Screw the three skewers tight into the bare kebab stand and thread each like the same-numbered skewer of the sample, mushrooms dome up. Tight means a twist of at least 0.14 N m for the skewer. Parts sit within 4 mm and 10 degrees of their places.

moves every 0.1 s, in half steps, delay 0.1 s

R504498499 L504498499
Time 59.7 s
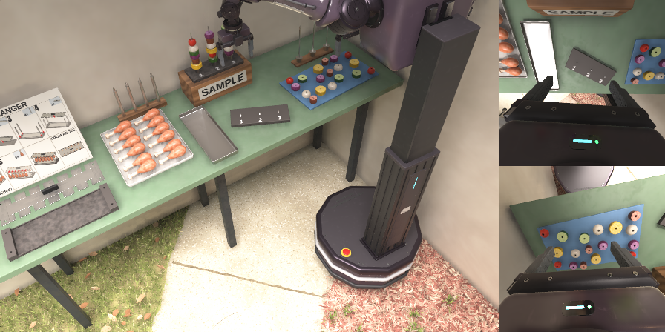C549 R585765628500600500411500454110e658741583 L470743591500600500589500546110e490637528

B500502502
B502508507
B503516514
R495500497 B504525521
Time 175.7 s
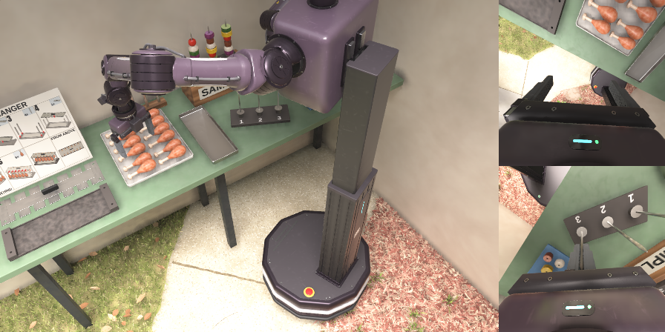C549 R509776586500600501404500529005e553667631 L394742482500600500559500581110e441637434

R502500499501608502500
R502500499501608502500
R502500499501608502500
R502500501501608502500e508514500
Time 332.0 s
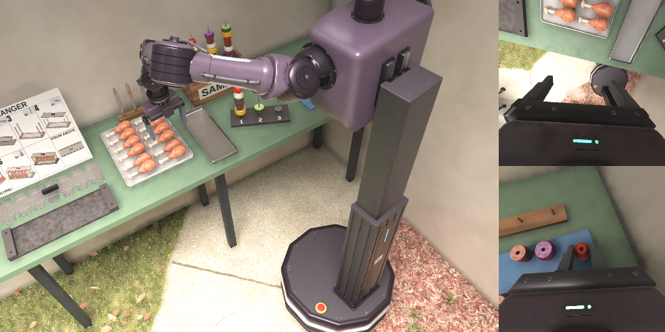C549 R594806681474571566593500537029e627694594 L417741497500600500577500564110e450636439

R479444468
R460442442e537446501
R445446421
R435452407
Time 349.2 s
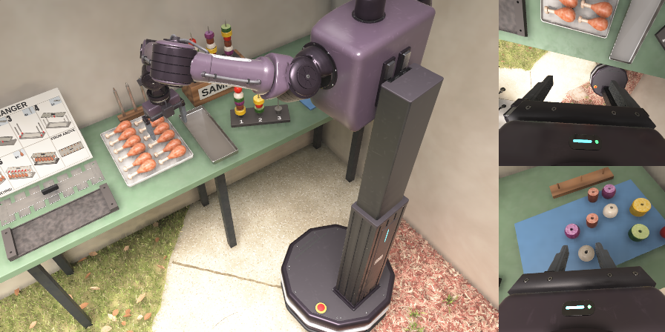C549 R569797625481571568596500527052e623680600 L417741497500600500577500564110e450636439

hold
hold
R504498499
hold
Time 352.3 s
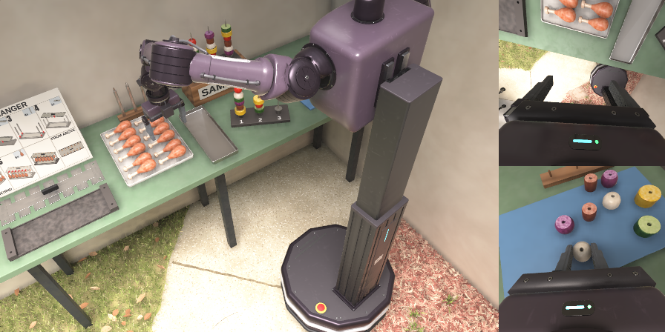C549 R570807626481570569596500527034e623690597 L417741497500600500577500564110e450636439

R491446488499500502500e548486487
R477430475500498500500e548486486
R456424456
R436424438500496500500
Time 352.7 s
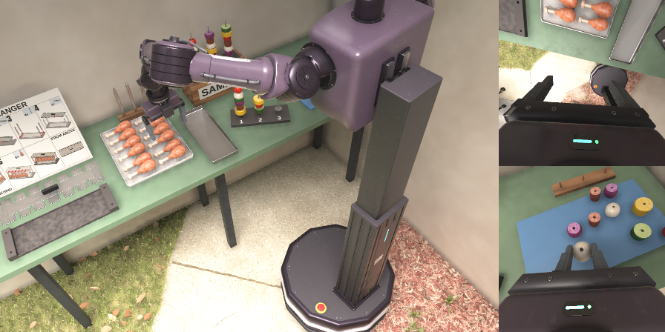C549 R566794622481571568596500527034e633687594 L417741497500600500577500564110e450636439

R424422429
R418422424500496500500
R422426421500496500500
R425428424500496500500
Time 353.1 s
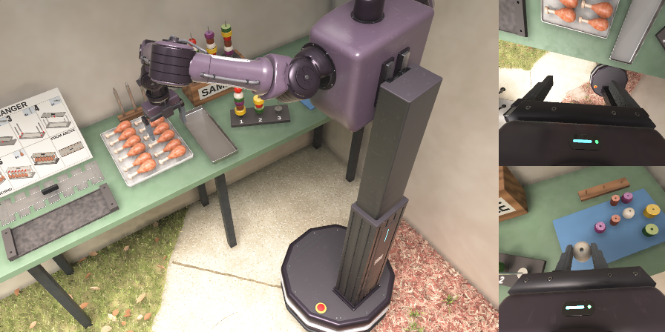C549 R548777606479571567595500530034e632687595 L417741497500600500577500564110e450636439

R424428422501496502500
R425426424501496502500
R417430433
R408442441500498500500
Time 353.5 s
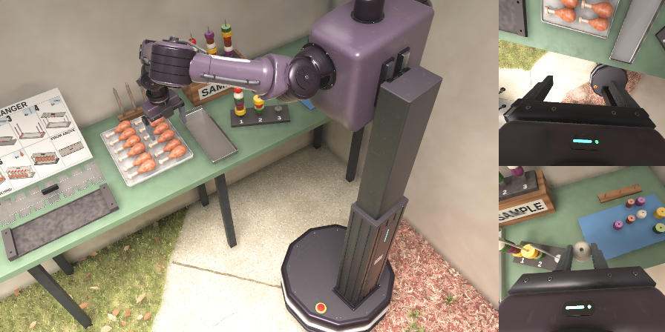C549 R531761589476571566594500533034e627703589 L417741497500600500577500564110e450636439

R394460457
R382480475501496502500
R381492487
R390498491501496502500
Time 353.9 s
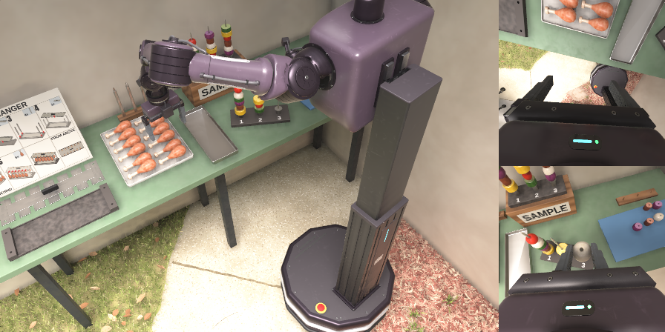C549 R507754581475571566594500535034e606718581 L417742497500600500577500564110e450636439

R420498494
R451498496
R481498499501498502500
R498498501
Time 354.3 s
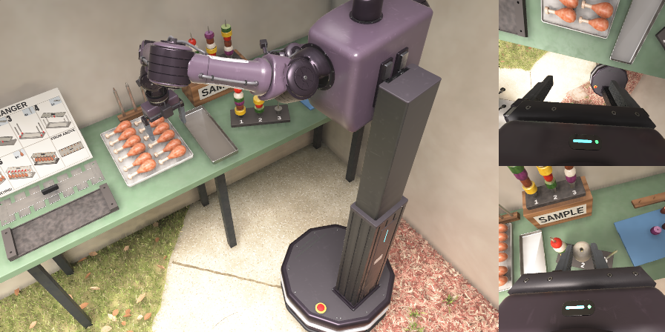C549 R490754579474571566593500536034e589720577 L417742497500600500577500564110e450636439

hold
hold
hold
hold
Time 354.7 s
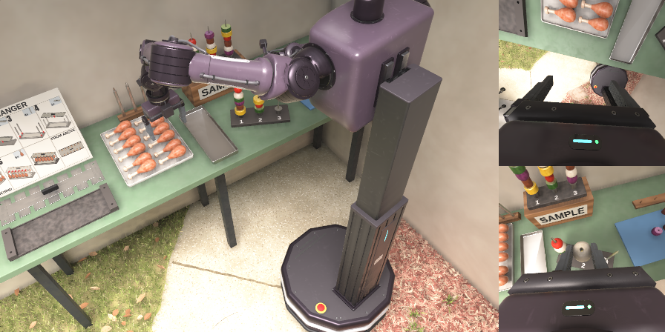C549 R490754580474571565593500537034e588720577 L417741497500600500577500564110e450636439

R500502508
R499506519
R498512525
R496518526
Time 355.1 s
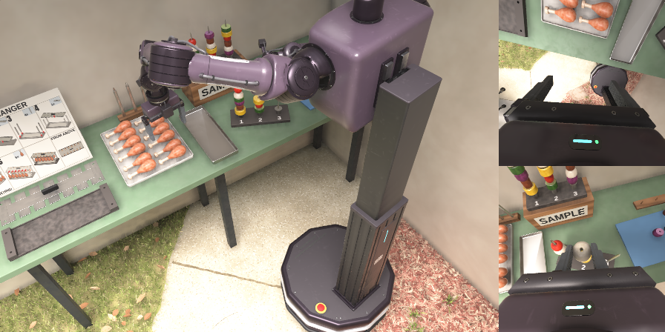C549 R489755582474571565593500537034e588719578 L417741497500600500577500564110e450636439

R498528517
R502538506
R502556499
R503574497
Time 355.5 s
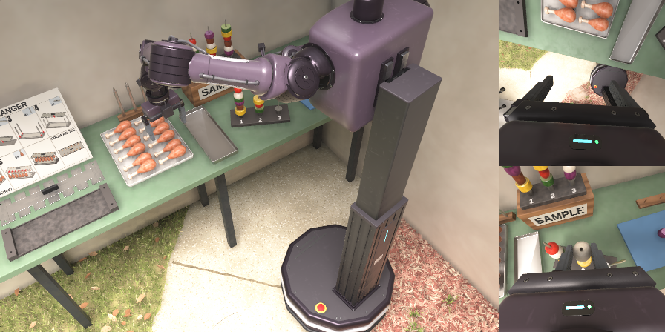C549 R488763585474571566593500537034e588718579 L417741497500600500577500564110e450636439

R504582499
R502576499
R502552499
R504524499
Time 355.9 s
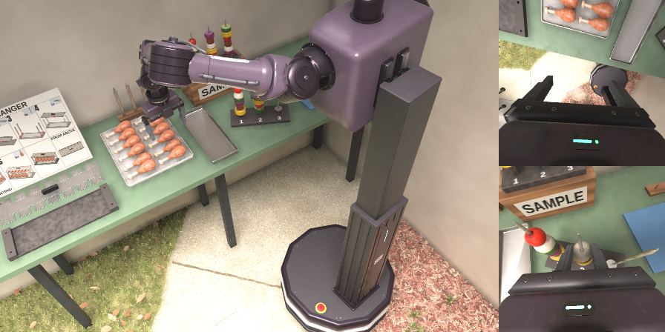C549 R488780585474571566593500537034e585717580 L417741497500600500577500564110e450636439

R503508497
R504502499
hold
hold
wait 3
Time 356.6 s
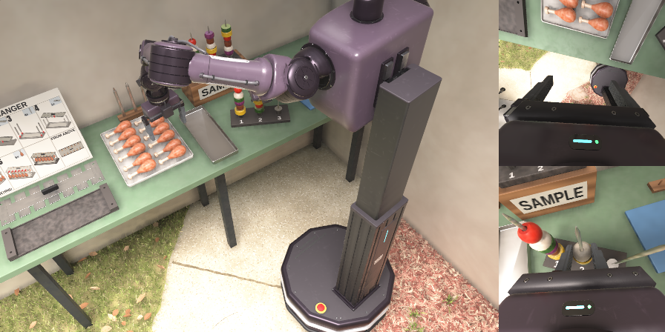C549 R488782585474571565593500537034e584717579 L417741497500600500577500564110e450636439

hold
R504498501500500500519
hold
hold
R502498499
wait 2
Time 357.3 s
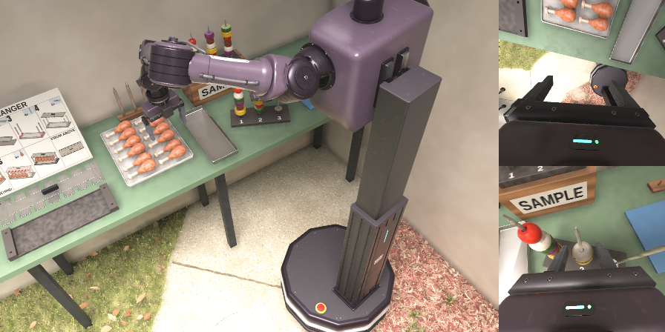C549 R488782585474571565593500537053e584717579 L417741497500600500577500564110e450636439

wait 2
R511494485
R518488466
R532484448500504500500
R551484441502508499487
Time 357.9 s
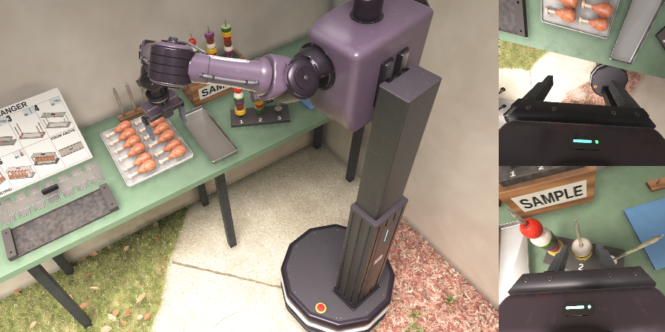C549 R490781582474571565593500537053e585717579 L417742497500600500577500564110e450636439

R580498457502518499500
R605512481500530500500
R623522503500538500500
R628528523500542500500e558502508
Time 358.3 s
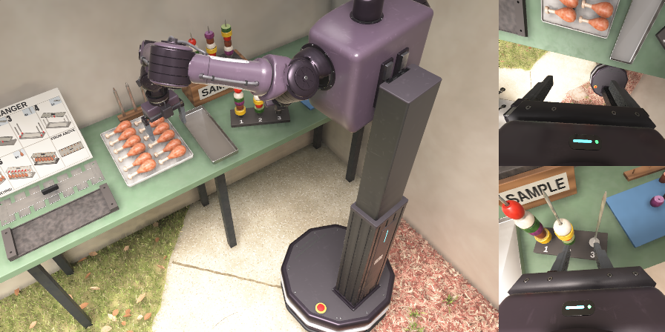C549 R506781573483571569597500524040e591719580 L417741497500600500577500564110e450636439

R615528547500538500500
R597522570499532498500
R576518596500526500500
R561514616502522499500
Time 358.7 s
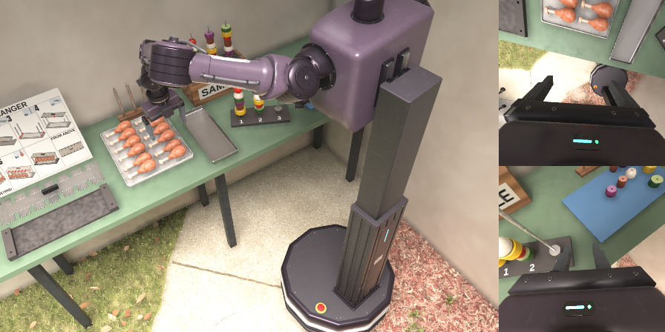C549 R531786583503571570600500496040e606718582 L417741497500600500577500564110e450636439

R555512624502520499500
R553512627500520500500
R553512627500520500500
R553510627500518500500
